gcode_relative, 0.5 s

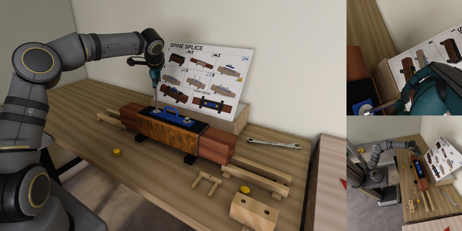R 599 71 1061, 0 0 -100, 87 50 0, 5, tips 15 26 90, 15 50 91, 5 37 53. Base. Camera 18 -418 1348, 72 50 -48, 57 -82 -2

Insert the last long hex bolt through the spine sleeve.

G91 G1 X-0.1 Y-0.7 Z-11.3 A0.0 B0.0 C0.0 S0.0
